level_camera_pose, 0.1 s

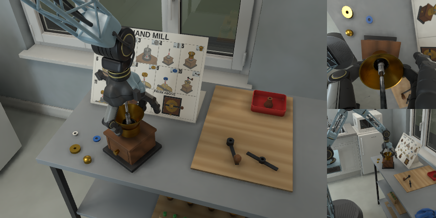R -124 641 676, 3 100 4, 66 -5 75, 60, tips 0 -45 175, 30 94 177, 0 38 170, -30 94 176. Base. Camera 769, -2 66 75, 100 3 0
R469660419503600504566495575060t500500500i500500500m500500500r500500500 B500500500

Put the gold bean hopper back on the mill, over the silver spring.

R469661419503600504566495575045t500507499m500490497r500500501
